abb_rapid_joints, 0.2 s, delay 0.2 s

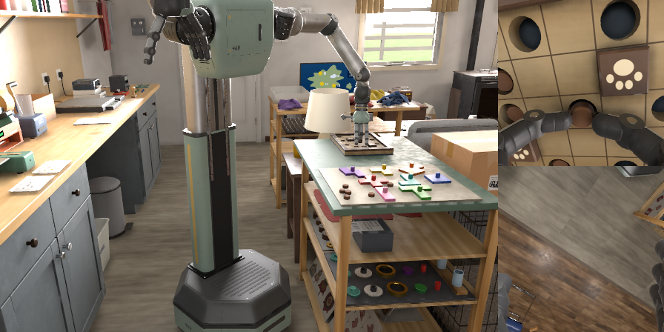R joints -6 139 1 98 -73 47 19, 430 -505 1295, 0 0 -100, 0 100 0, 126, tips 0 -75 145, 23 74 147, 0 74 147, -23 74 147. L joints 66 96 -121 88 -31 11 31, 241 629 810, 9 -11 -99, -59 80 -14, 15, tips 0 18 129, 23 -91 138, 0 -15 131, -23 -91 138. Torso joints 840. Base. Camera 1276 -1068 1365, -69 64 -33, 69 73 -2
T_ROB_R: MoveAbsJ [-6.1,139.3,1.2,98.1,-73.0,47.3,18.9], vmax, fine, tool0;
T_ROB_R: g_MoveTo 126.1;
T_ROB_R: Set_thumb [0.0,-75.3,145.1];
T_ROB_R: Set_index [23.0,73.6,146.7];
T_ROB_R: Set_middle [0.0,73.6,146.7];
T_ROB_R: Set_ring [-23.0,73.6,146.7];
T_ROB_L: MoveAbsJ [66.4,95.9,-120.7,88.2,-31.4,10.6,30.6], vmax, fine, tool0;
T_ROB_L: g_MoveTo 15.5;
T_ROB_L: Set_thumb [0.0,18.3,129.0];
T_ROB_L: Set_index [23.0,-91.3,137.5];
T_ROB_L: Set_middle [0.0,-14.9,130.7];
T_ROB_L: Set_ring [-23.0,-91.0,137.9];
Set_torso [839.6];
Set_base [0.0,0.0,0.0];

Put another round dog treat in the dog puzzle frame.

T_ROB_L: MoveAbsJ [66.6,96.6,-119.9,89.1,-32.4,10.2,30.5], vmax, fine, tool0;
T_ROB_L: g_MoveTo 22.7;
T_ROB_L: Set_thumb [0.0,20.6,128.5];
T_ROB_L: Set_index [23.0,-99.3,131.4];
T_ROB_L: Set_middle [0.0,-19.9,130.1];
T_ROB_L: Set_ring [-23.0,-99.9,131.9];
Set_base [-0.1,0.0,0.0];
